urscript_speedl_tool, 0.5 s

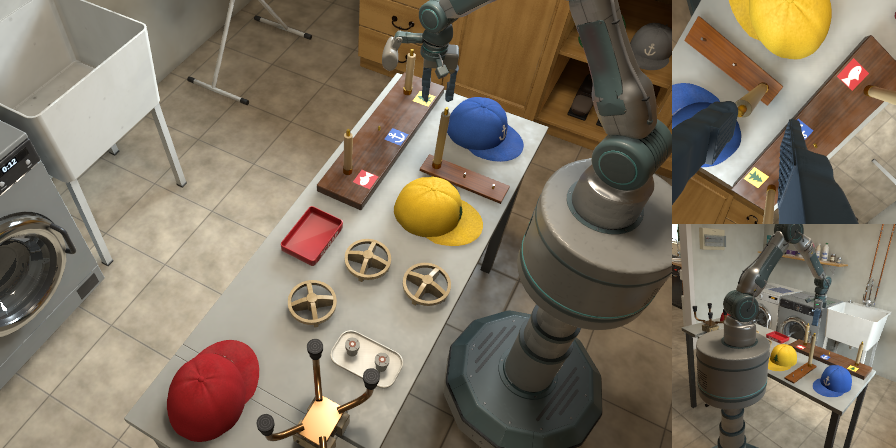R 241 1130 1290, 0 100 -1, -99 1 12, 44. Base. Camera 1422, 0 80 61, 100 0 0

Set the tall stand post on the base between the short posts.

speedl(in_tool([-0.010, -0.062, -0.015, -0.01, 0.00, -0.51]), a=5)
rq_move(131)
set_base([0.000, 0.000, 0.000])
